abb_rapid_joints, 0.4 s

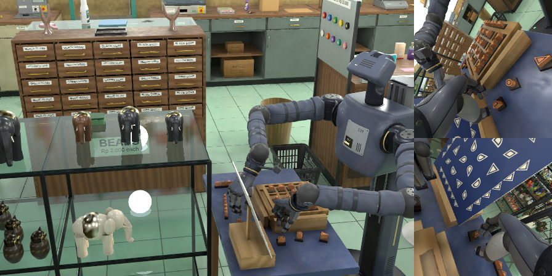R joints 87 17 -94 80 59 -61 53, 639 14 841, 0 0 -100, 94 33 0, 26, tips 15 26 124, 23 67 126, 6 67 126, -10 40 66, -21 39 60. L joints 76 49 -76 84 115 -69 -88, 573 188 852, 29 -12 -95, 34 94 -1, 22, tips 15 -28 124, 24 -65 125, 6 -65 125, -10 -40 66, -22 -39 60. Torso joints 578. Camera 1412 1379 1828, -38 -83 -41, -91 42 0
T_ROB_R: MoveAbsJ [87.3,16.9,-93.5,80.5,59.4,-60.7,53.1], vmax, fine, tool0;
T_ROB_R: g_MoveTo 26.0;
T_ROB_R: Set_thumb [15.2,26.2,124.3];
T_ROB_R: Set_index [23.3,67.4,125.7];
T_ROB_R: Set_middle [6.0,67.1,125.5];
T_ROB_R: Set_ring [-9.8,40.0,66.2];
T_ROB_R: Set_little [-21.4,38.8,59.8];
T_ROB_L: MoveAbsJ [76.3,48.7,-75.7,84.1,115.2,-69.5,-87.8], vmax, fine, tool0;
T_ROB_L: g_MoveTo 21.9;
T_ROB_L: Set_thumb [15.1,-28.2,124.2];
T_ROB_L: Set_index [23.8,-64.9,124.8];
T_ROB_L: Set_middle [6.4,-65.3,125.1];
T_ROB_L: Set_ring [-9.6,-39.9,66.2];
T_ROB_L: Set_little [-21.6,-39.1,59.9];
Set_torso [578.1];

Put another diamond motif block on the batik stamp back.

T_ROB_R: MoveAbsJ [85.9,13.6,-93.5,75.2,58.0,-59.8,53.9], vmax, fine, tool0;
T_ROB_R: Set_thumb [15.3,26.3,124.3];
T_ROB_R: Set_index [23.3,67.9,125.7];
T_ROB_R: Set_middle [5.9,67.2,125.6];
T_ROB_R: Set_ring [-9.8,40.1,65.9];
T_ROB_R: Set_little [-21.2,38.8,59.8];
T_ROB_L: MoveAbsJ [73.9,48.8,-75.7,83.5,114.1,-67.5,-90.0], vmax, fine, tool0;
T_ROB_L: g_MoveTo 22.0;
T_ROB_L: Set_thumb [15.3,-28.8,124.2];
T_ROB_L: Set_middle [6.3,-65.0,125.1];
T_ROB_L: Set_ring [-9.7,-39.9,65.5];
T_ROB_L: Set_little [-21.5,-39.2,59.9];
